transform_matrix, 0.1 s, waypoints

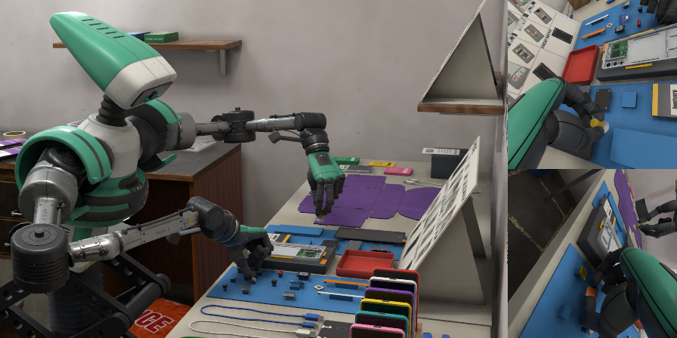R 482 -100 1, 43 8 -90, 1 100 9, 9, tips 18 30 106, 18 64 108, 6 43 74, -10 40 66, -22 39 60. L 562 163 73, 0 -1 -100, -57 82 0, 4, tips 15 -36 125, 25 -55 126, 6 -56 125, -10 -43 56, -22 -41 51. Base. Camera 907 -1483 614, -29 92 -25, 96 29 -2
right matrix: -0.904 0.010 0.427 0.482 0.047 0.996 0.076 -0.100 -0.425 0.089 -0.901 0.001; gripper: 0.009; thumb: 0.018 0.030 0.106; index: 0.018 0.064 0.108; middle: 0.006 0.043 0.074; ring: -0.010 0.040 0.066; little: -0.022 0.039 0.060
left matrix: -0.822 -0.569 -0.003 0.562 -0.569 0.822 -0.005 0.163 0.005 -0.003 -1.000 0.073; gripper: 0.004; thumb: 0.015 -0.036 0.125; index: 0.025 -0.055 0.126; middle: 0.006 -0.056 0.125; ring: -0.010 -0.043 0.056; little: -0.022 -0.041 0.051
base: 0.000 0.000 0.000

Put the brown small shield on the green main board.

right matrix: -0.904 0.010 0.428 0.481 0.047 0.996 0.076 -0.100 -0.425 0.088 -0.901 0.001; gripper: 0.003; thumb: 0.018 0.035 0.106; index: 0.018 0.059 0.108; ring: -0.010 0.041 0.065; little: -0.021 0.039 0.060
left matrix: -0.819 -0.574 -0.006 0.562 -0.574 0.819 -0.002 0.163 0.006 0.002 -1.000 0.073; gripper: 0.000; thumb: 0.017 -0.048 0.121; index: 0.022 -0.047 0.123; middle: 0.006 -0.051 0.122; ring: -0.011 -0.042 0.056; little: -0.021 -0.040 0.052
base: 0.001 0.000 0.000
